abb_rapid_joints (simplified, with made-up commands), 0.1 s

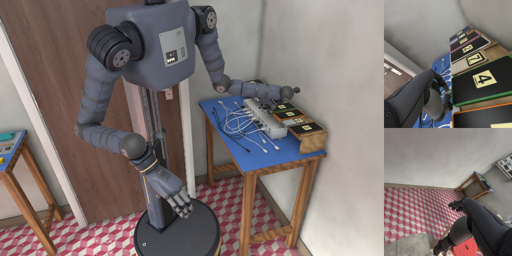R joints -28 13 17 131 29 -71 -14, 339 -302 209, 0 0 -100, 99 17 0, 96, tips 15 -12 123, 21 106 124, 4 106 125, -13 107 122, -28 104 102. L joints 3 18 23 76 -24 -114 125, 259 544 104, -15 11 -98, 91 -37 -18, 0, tips 15 -37 105, 18 -57 109, 6 -45 62, -10 -43 56, -22 -42 51. Torso joints 927. Base. Camera 752 -673 830, -55 64 -54, 78 62 -5
T_ROB_R: MoveAbsJ [-27.6,13.2,17.0,131.3,28.5,-70.5,-13.9], v10, fine, tool0;
T_ROB_R: g_MoveTo 96.0;
T_ROB_R: Set_thumb [15.0,-12.1,123.0];
T_ROB_R: Set_index [21.1,105.7,124.2];
T_ROB_R: Set_middle [3.9,106.4,125.3];
T_ROB_R: Set_ring [-12.6,106.8,121.6];
T_ROB_R: Set_little [-28.2,104.4,102.2];
T_ROB_L: MoveAbsJ [2.8,17.6,23.1,76.1,-23.7,-114.5,125.1], v10, fine, tool0;
T_ROB_L: g_MoveTo 0.0;
T_ROB_L: Set_thumb [15.0,-37.0,105.3];
T_ROB_L: Set_index [18.4,-56.6,108.5];
T_ROB_L: Set_middle [6.4,-45.4,62.3];
T_ROB_L: Set_ring [-10.3,-43.2,56.2];
T_ROB_L: Set_little [-22.1,-41.8,51.1];
Set_torso [927.3];
Set_base [0.0,0.0,0.0];

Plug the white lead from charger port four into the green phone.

T_ROB_R: MoveAbsJ [-27.1,13.0,16.4,131.4,27.7,-70.9,-13.6], v30, fine, tool0;
T_ROB_R: Set_thumb [14.9,-12.0,123.1];
T_ROB_R: Set_index [21.1,105.6,124.3];
T_ROB_R: Set_middle [3.9,106.3,125.3];
T_ROB_R: Set_ring [-12.6,106.7,121.6];
T_ROB_R: Set_little [-28.2,104.3,102.2];
T_ROB_L: MoveAbsJ [4.7,18.5,23.5,73.1,-23.8,-113.5,125.7], v150, fine, tool0;
T_ROB_L: g_MoveTo 0.1;
T_ROB_L: Set_thumb [23.1,-61.7,89.2];
T_ROB_L: Set_index [25.4,-31.1,86.4];
T_ROB_L: Set_middle [6.4,-45.5,62.3];
T_ROB_L: Set_ring [-10.4,-43.4,56.0];
T_ROB_L: Set_little [-21.5,-41.8,51.4];
